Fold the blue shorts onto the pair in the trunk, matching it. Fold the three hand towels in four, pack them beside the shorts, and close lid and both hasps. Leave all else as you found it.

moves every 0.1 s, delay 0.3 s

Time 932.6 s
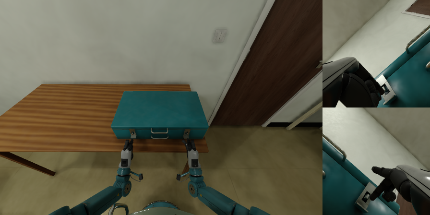C545 R538648330497518598500402518000t552587590i516554626m506544574e571611243 L457648330503518598500598482000t521456580i518452625m506456575e427611243 E500546

Rt478458489
R500500500t479459490
Rt479459490
Rt478457489
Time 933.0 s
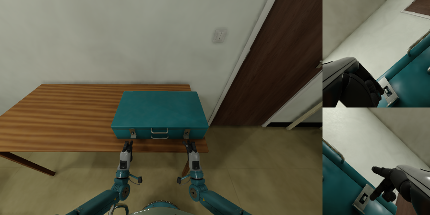C545 R538647327497521598500402521000t552587590i516554626m506544574e575611238 L457647327504521598500598479000t521456580i518452625m506456575e422610238 E500546

R502495499497499500500t479459490 L498495498497501500500
R505488497493498501500t479459489 L495488497493502499500
R508481495488496501500t478457489 L492480495489504499500
R510475494486495502500t478457489 L491475494486505499500
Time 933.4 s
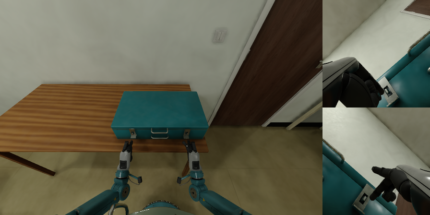C545 R538646327497521598500402521000t552587590i516553626m506544574e575611238 L457647327504521598500598479000t521456580i518452625m506456575e422610238 E500546

R511473494484495502500t479458489 L489472493484505499500
R512472495484495502500t479459490i495497499e533482475 L489472494484505498500e465480475
R512472496485494502500t479458489e529482478 L488472496484506498500e469479479
R513473498485494502500t479458490e527481483 L487472498484506498500
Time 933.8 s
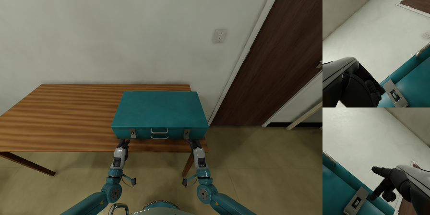C545 R542639325491538592500408539000t552587590i516554626m506544574e588607230 L454639325509538592500592462000t521456580i518452625m506456575e409606230 E500546

R515474499485494502500t479458489 L486473499485506498500
R515474500485494502500t479459490i496492497 L486474500485506498500
R516474500485493502500t478457489i496494498 L485474500485507498500
R517475501484493502500t479458490i496492497 L484474501485507498500
